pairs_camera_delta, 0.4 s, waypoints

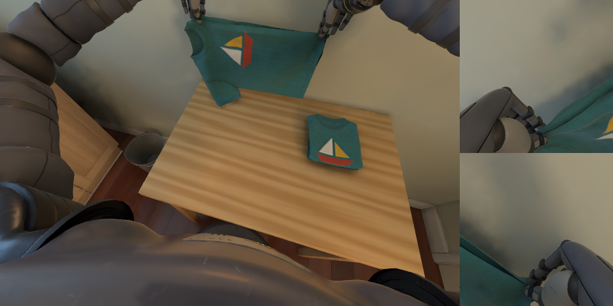R 264 -347 484, 7 20 98, 21 -96 18, 0, tips 16 37 125, 21 50 126, 8 51 126, -12 47 122, -28 49 109. L -90 -416 523, 6 20 98, -21 96 -18, 0, tips 15 -37 125, 21 -52 126, 2 -50 126, -13 -47 121, -27 -49 109. Camera 1329, 0 -49 -87

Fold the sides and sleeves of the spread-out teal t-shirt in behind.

R: position x=+0 y=-18 z=-34 rotation rx=+0.1 ry=+0.0 rz=+0.0 thumb thumb_x=+5 thumb_y=+42 thumb_z=-24 index index_x=-4 index_y=-25 index_z=-13 middle middle_x=-4 middle_y=-13 middle_z=-7 ring ring_x=+0 ring_y=+0 ring_z=+0 little little_x=+0 little_y=+1 little_z=+0 | L: position x=+0 y=-18 z=-34 thumb thumb_x=+6 thumb_y=-43 thumb_z=-25 index index_x=-3 index_y=+27 index_z=-13 middle middle_x=+3 middle_y=+11 middle_z=-6 ring ring_x=+0 ring_y=-1 ring_z=+0 little little_x=+0 little_y=+0 little_z=+0
